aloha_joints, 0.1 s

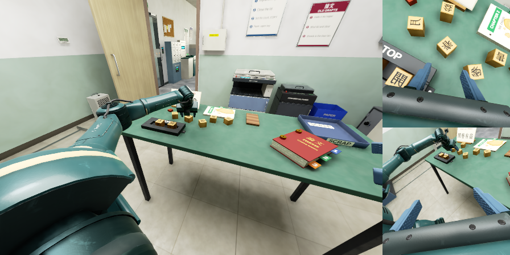R joints 56 35 -17 119 -79 85 -3, 399 -82 293, 14 87 -47, 97 -21 -11, 110. L joints 81 60 -78 72 -124 69 53, 618 521 92, 48 35 -80, 60 -80 1, 62. Torso joints 352. Base. Camera 98 58 442, 65 55 -53, 65 -76 0
[1.417, 1.048, -1.359, 1.261, -2.162, 1.204, 0.931, 0.56, 0.984, 0.618, -0.301, 2.074, -1.380, 1.491, -0.054, 1.00, 0.352, 0.000, 0.000, 0.000]

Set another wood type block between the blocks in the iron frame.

[1.446, 0.833, -1.371, 1.049, -2.243, 1.277, 1.067, 0.56, 0.983, 0.618, -0.301, 2.074, -1.379, 1.491, -0.055, 1.00, 0.352, 0.000, 0.000, 0.000]
